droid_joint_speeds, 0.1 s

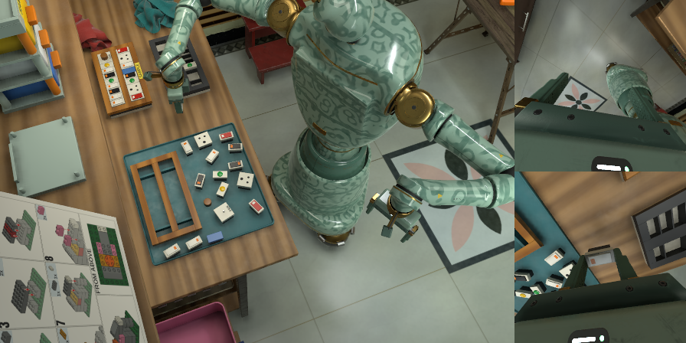R joints 66 78 -64 112 -132 102 40, 422 -414 871, 1 -1 -100, -63 -77 0, 48. L joints 63 93 -43 135 137 -117 83, 329 379 987, 0 0 -100, 0 -100 0, 110. Torso joints 272. Base. Camera 929 443 2214, -34 -32 -89, -70 72 1

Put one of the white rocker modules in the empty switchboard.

[-0.34, 0.73, 0.03, -0.12, 0.58, -0.65, 0.83, 0.67, 0.00, -0.01, 0.00, -0.01, 0.00, -0.01, 0.00, 0.00, 0.000, 0.000, 0.000, 0.00]
